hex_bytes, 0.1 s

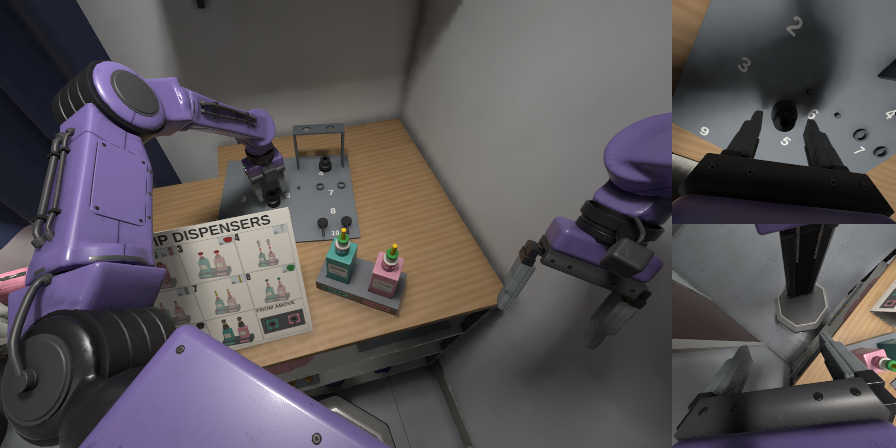R 274 388 135, -22 88 -42, -89 0 46, 94. L -186 638 581, 0 100 0, 84 0 54, 58. Base. Head 28 54. Camera 700, 0 81 59, 100 0 0

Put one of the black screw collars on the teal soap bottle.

8008008008008008000007FF7FC863800800800622800800800800800
